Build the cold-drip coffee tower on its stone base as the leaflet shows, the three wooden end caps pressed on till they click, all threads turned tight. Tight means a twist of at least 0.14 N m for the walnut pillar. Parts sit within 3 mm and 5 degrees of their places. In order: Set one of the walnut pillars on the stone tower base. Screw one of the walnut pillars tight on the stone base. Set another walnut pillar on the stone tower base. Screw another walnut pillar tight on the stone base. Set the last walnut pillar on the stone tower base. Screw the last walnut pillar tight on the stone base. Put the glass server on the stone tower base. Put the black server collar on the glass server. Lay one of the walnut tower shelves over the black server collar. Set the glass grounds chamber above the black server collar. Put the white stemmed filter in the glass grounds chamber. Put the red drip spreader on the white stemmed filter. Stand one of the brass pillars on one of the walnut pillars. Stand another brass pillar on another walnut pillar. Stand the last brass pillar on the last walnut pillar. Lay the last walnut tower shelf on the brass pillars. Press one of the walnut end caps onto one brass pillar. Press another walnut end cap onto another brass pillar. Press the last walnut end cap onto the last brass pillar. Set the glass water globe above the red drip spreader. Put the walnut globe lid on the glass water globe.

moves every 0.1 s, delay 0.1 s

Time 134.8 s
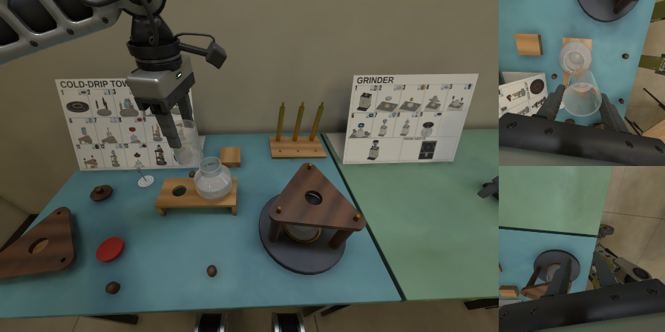C546 R602561288484598494536500407038e633525225 L473553324499600500484500401057e407515294 E500546

L562493484e547487518
L562497484
L563501484
L563503484
L562505485
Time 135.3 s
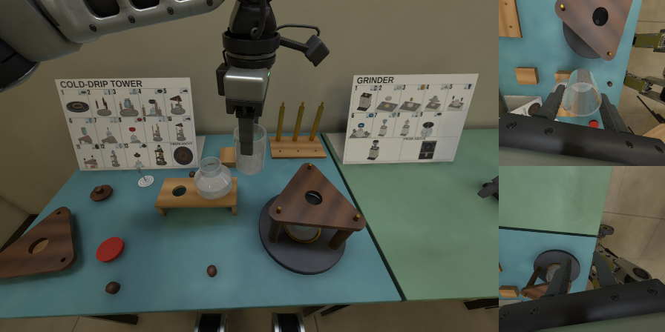C546 R602561288484598494536500407038e633525225 L507551315499600500484499401057e434508303 E500546

L561507485
L557510486
L549512489
L531515493
L514517497
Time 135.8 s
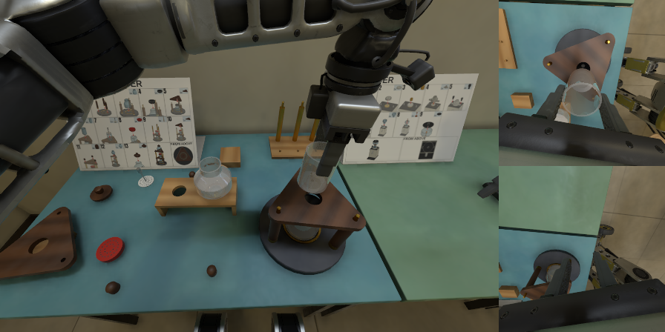C546 R602561288484598494536500407038e633525225 L536556308499600500484500401057e464509302 E500546

L503511500
hold
L500500501
hold
L499501500
L499507500
